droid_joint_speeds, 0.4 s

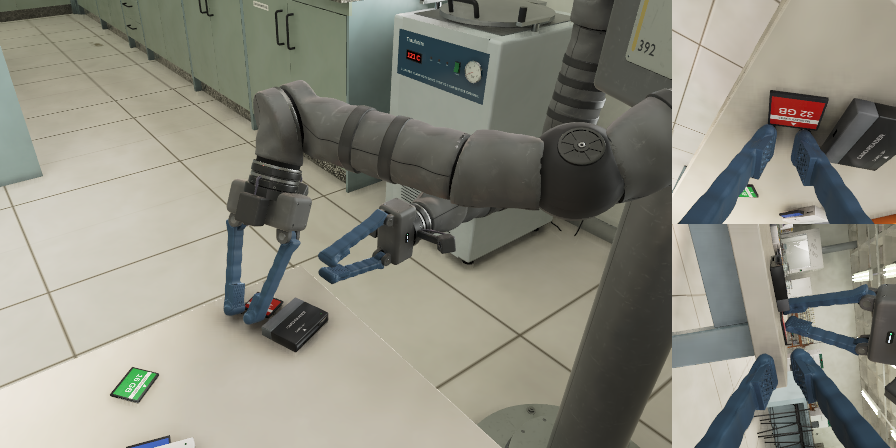R joints 0 2 -23 97 -138 9 -134, 594 7 2, 88 48 0, 0 0 100, 14. L joints 67 0 -64 49 65 -113 125, 727 93 18, 33 34 -88, -73 69 0, 16. Camera 726 647 492, -18 -82 -54, -98 22 -1

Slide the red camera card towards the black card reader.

[0.00, 0.00, 0.00, 0.00, 0.00, 0.00, 0.00, 0.89, -0.10, 0.18, 0.03, 0.43, 0.11, 0.06, -0.46, 0.87]
